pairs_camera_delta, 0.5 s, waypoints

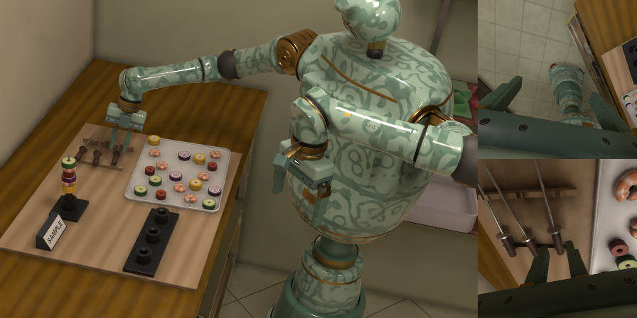R -357 -37 2179, -29 90 34, 96 25 14, 28. L 115 88 1451, -12 83 54, -58 -50 64, 110. Base. Camera 1254, 12 -83 -54

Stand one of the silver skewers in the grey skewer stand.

R: position x=-9 y=+27 z=+18 rotation rx=+0.1 ry=+0.4 rz=-0.6 | L: position x=+0 y=+0 z=+0 rotation rx=-0.1 ry=+0.0 rz=-0.1 | base forward=+0 left=+0 turn_left=+0.0
